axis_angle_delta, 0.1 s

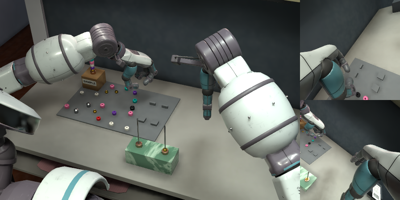R 590 -403 306, 0 0 -100, 100 0 0, 119, tips 21 -14 152, 30 130 154, 6 130 155. L 836 -118 122, 0 -1 -100, -77 64 -1, 8, tips 24 -38 133, 26 -78 135, 9 -54 92. Base. Camera -407 -519 1071, 76 22 -61, 26 -96 -3

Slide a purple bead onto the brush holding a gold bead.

right position: 0.0 0.0 0.0; thumb: 0.0 0.0 0.0; index: 0.0 0.0 0.0
left position: 4.3 2.6 -2.3; rotation: -0.13 -0.95 0.27 0.4; gripper: 0.8; thumb: 0.0 0.0 0.0; index: 0.0 0.0 0.0; middle: 0.0 0.0 0.0
